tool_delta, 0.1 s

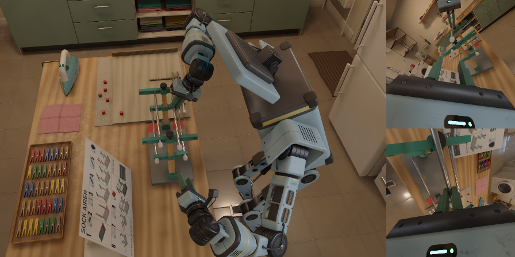R -60 1036 1012, -50 86 -7, -85 -51 -12, 9. L -12 1037 667, -30 13 94, 57 82 7, 38. Base. Camera 1384, 1 76 65, 100 -2 0

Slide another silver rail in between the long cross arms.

R556500504494501500491 L500500500 B500500500
